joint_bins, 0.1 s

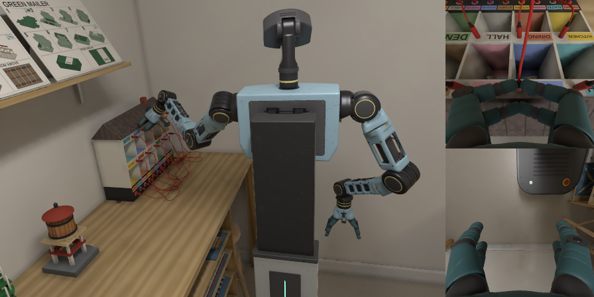R joints -7 32 -44 91 20 -64 -48, 265 -200 728, 0 0 -100, 0 100 0, 112, tips 19 -66 131, 19 66 131, -19 66 131, -19 -66 131. L joints 33 34 38 75 -26 -85 -55, 395 761 1153, 0 70 -71, -100 1 1, 2, tips 19 8 109, 19 -10 109, -19 -5 107, -19 4 107. Torso joints 861. Base. Camera -1128 -127 1681, 89 28 -36, 27 -96 -8

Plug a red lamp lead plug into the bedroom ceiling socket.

128 128 128 128 128 128 128 255 128 128 128 128 128 128 128 128 128 128 128 128 122 126 127 133 124 133 132 0 128 128 127 128 128 127 128 129 127 128 128 127 128 128 128 128
